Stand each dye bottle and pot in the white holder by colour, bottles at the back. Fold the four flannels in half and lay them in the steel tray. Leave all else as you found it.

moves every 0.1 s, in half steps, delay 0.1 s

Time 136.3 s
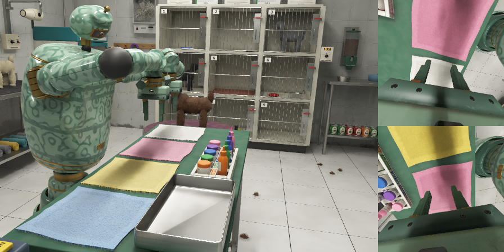C514 R468574556500600500403500523049e449516488 L479574605500600500403500523049e482538674

hold
R496516497 L497516499
R493534494500502500500 L498534496500502500500
R491554491500504500500 L499554494
R488568488 L498568492500504500500
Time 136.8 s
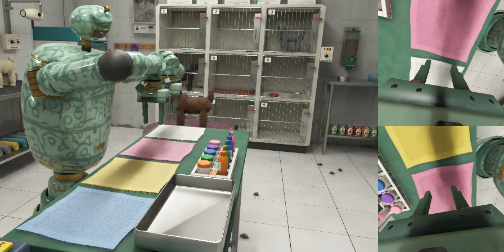C514 R467578556500600500403500523049e449519487 L479578605500600500403500523049e482541674

R488574488500504500500 L496576491e490570493
R490576489 L497576493499504498500
R492576493499502498500 L498576496
R494572496 L499572498
R497556499 L499556498
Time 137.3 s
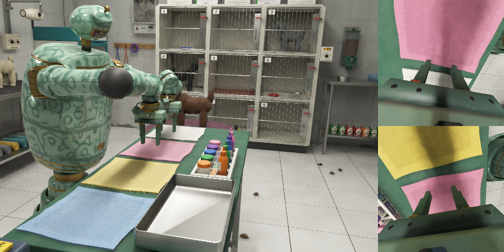C514 R465598553500600500403500526049e449531484 L479598603500600500404500526049e479558673

R499536498 L499536498
R499516498 L500516500
R498504501 L498504501
hold
hold
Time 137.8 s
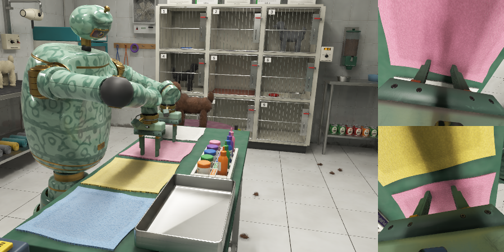C514 R464607552500600499404500526049e449536485 L479607603500600500404500527049e476565673

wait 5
L500500500
R498502501 L500502500
R500504500 L499504498
R500504500 L499504498
R497504499 L498504501
R497504499 L498504501
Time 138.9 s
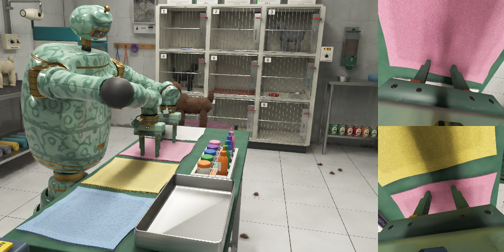C514 R465608553500600499404500526049e450537485 L479608602500600500404500527049e476566673

R498504501 L500504500
L500506500
R497504499500500500496 L500504500500500500496
hold
R500504500
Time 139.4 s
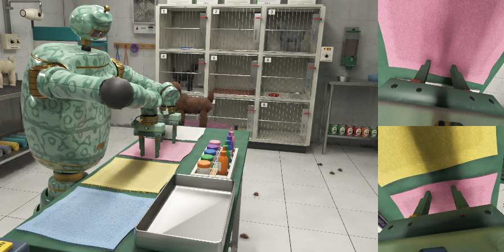C514 R464608553500600500404500526046e449537485 L479609603500600500404500527048e476566673

hold
R500504500500500500495 L498504501500500500494
hold
L500504500
hold
R502504499500500500494 L500504500500500500495
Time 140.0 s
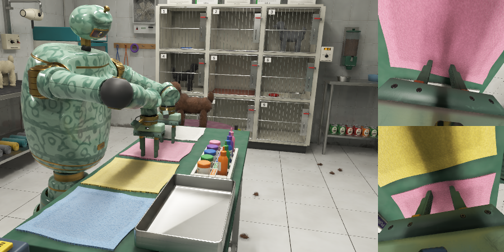C514 R464608553500600500404500526042e449537485 L479609603500600500404500527041e476566673

hold
hold
hold
R500504500500500500494 L500504500500500500494
hold
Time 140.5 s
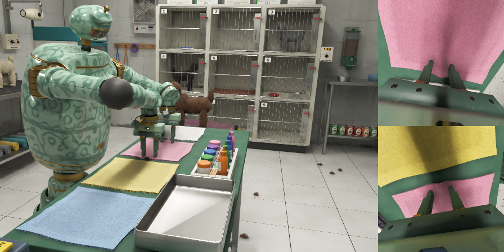C514 R464608553500600500404500526032e449537485 L479609602501600500404500527033e476566673

hold
hold
R500504500500500500494 L500504500500500500494
hold
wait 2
R501504497500500500495 L500504500500500500494
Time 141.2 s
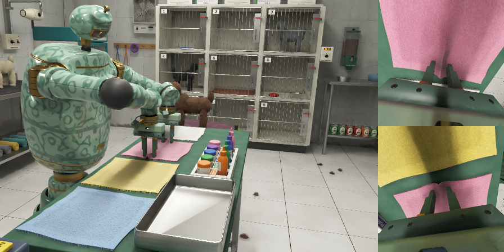C514 R464608553500600500404500526028e449537485 L479609602501600500404501527028e476566673

hold
hold
hold
R500504500500502500494 L501504502501500502494
hold
L500506500500500500500
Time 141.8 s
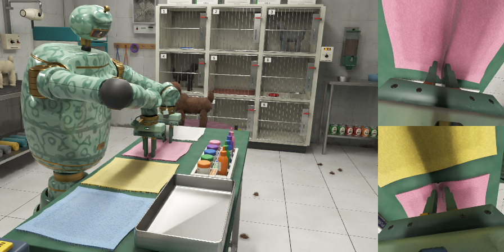C514 R464608553500600500404500527019e449537484 L479609602500600500404500527018e476566673

hold
R499504498500500500495 L500504500500500500495
hold
hold
hold
R500504500498500501495 L498504501500500500495
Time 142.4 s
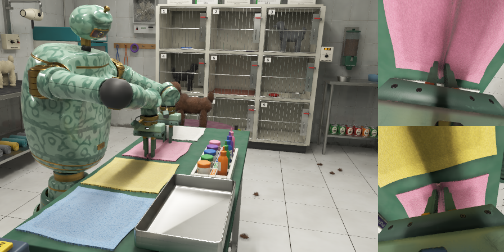C514 R464608553500600500404500527015e449537484 L479609602500600500404500527015e476566673

hold
hold
hold
R500504500500500500496 L500504500500500500496
L500504500500500500504
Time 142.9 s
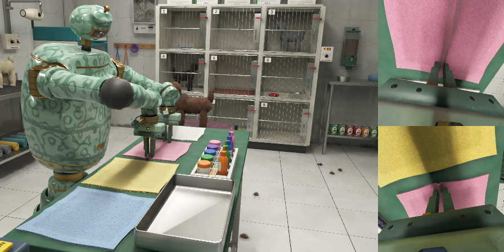C514 R464608553500600500404500527007e449537485 L479609602500600500404500527006e475566673

hold
hold
L501506502500500500490
hold
L501504502
hold
hold
hold
hold
hold
hold
hold
hold
hold
hold
hold
hold
hold
L501506502
hold
L501504502
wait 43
R500500500 L501500502
R500496500 L501494502
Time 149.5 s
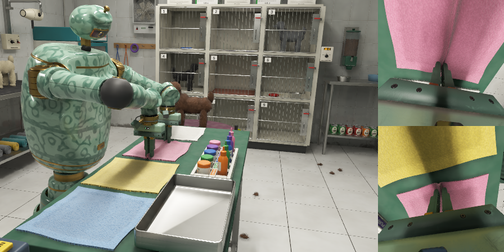C514 R464608553500600500404500527007e450537485 L479609602500600499404501526004e475566673

R500488500 L501488502
R499480498 L498480501501500502500
R497478499 L498476501
R498478501 L498476501
R500476500 L498476501
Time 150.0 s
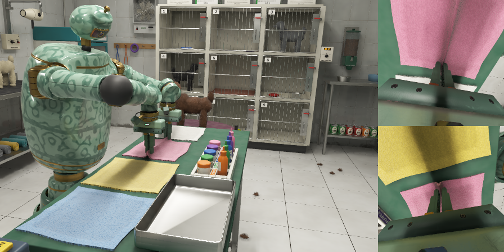C514 R464604552500600500404500527006e449535484 L479604603500600500404500526004e477563673

R500478500500498500500 L498478501502500499500
R498484501 L498482501
R500490500 L500488500
R500494500
hold
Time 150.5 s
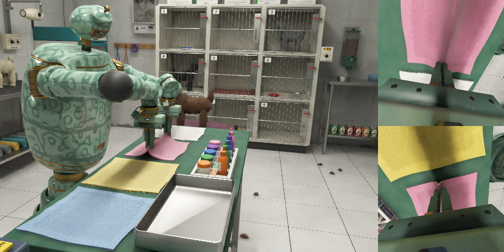C514 R465600553500600500403500526006e449532484 L479600603500600501404500527004e479558673

hold
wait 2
R497490499 L498490501
R497480499 L498478501
R500470500 L498470501
R500464500 L498464501501498502500
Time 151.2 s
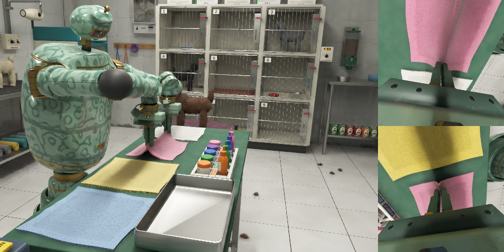C514 R464597552500600500403500526006e449530484 L479597603500600500404500527004e479556673

R500458500499498498500 L498458501
R500456500 L497456499500498500500e509470496
R500454500 L497456499
R502454499 L498456501500498500500
R500456500501498502500 L498454501
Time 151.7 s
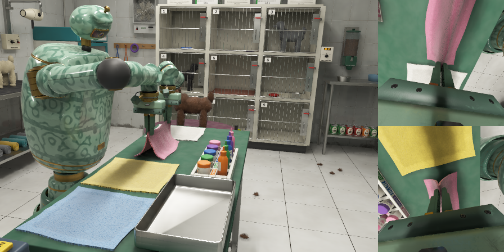C514 R465585552501600500403501525006e448523484 L479585602500600500403500525004e482548672

R500456500 L497454499
R500454500 L497454499500498500500
R500456500 L496456502
R501460502499498498500 L496460502
R501466502 L498466501
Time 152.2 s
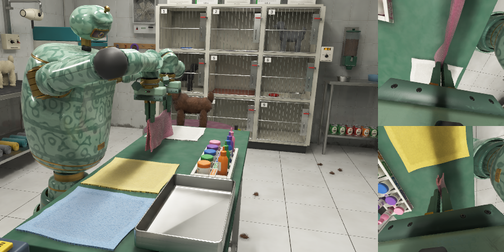C514 R465572553501600500403501524006e446515484 L478572603500600500403500524004e483535672

R500472500 L499472498
R500480500 L499480498500498500500
R500488500 L498490501
L498496501
hold
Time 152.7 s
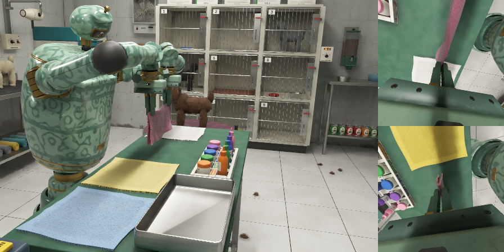C514 R466568553501600500403501524006e445512484 L478568602500600500403500523004e483531672

hold
hold
hold
hold
hold
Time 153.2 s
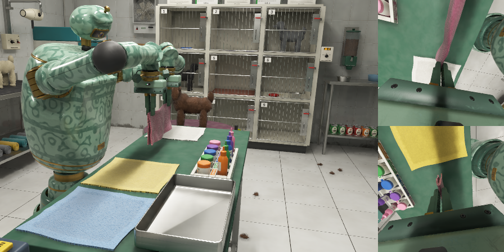C514 R466568553501600500403501524006e445512484 L478568602500600500403500523004e483531672

hold
hold
hold
hold
hold
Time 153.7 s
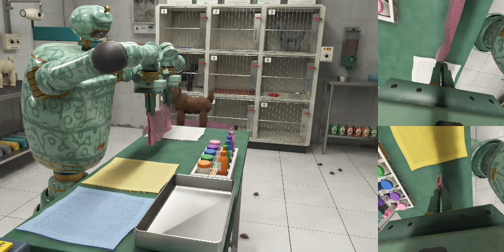C514 R466568553501600500403501524006e445512484 L478568602500600500403500523004e483531672

hold
hold
hold
hold
B500499500
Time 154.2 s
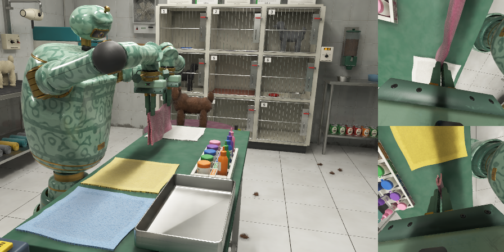C514 R466568553501600500403501524006e445512484 L478568602500600500403500523004e483531672

B501494500
B502484499
R498500496 B504473498
B505464497
B507455497
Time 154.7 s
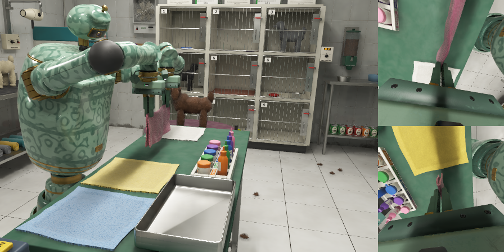C514 R464568541501600500403501524006e443512473 L477568591500600500403500524004e482531660

B508448497
B508442497
B509438496
B509435496
B509433496
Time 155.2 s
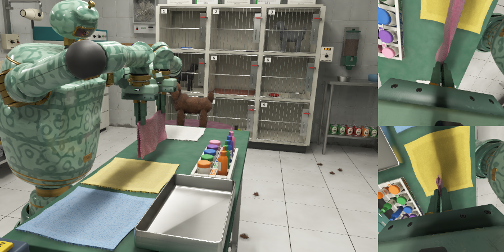C514 R461568508501600500403501525006e439512439 L474568557500600500403500525004e480531626

B509435496
B509438496
B509442496
B508448496
B507455497
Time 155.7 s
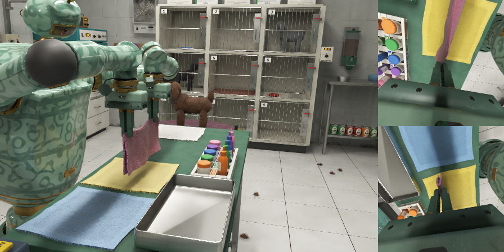C514 R457568476501600500404501527006e434512411 L471568525500600500404500526004e478531597

B505464498
B504474498
B502484499
hold
hold
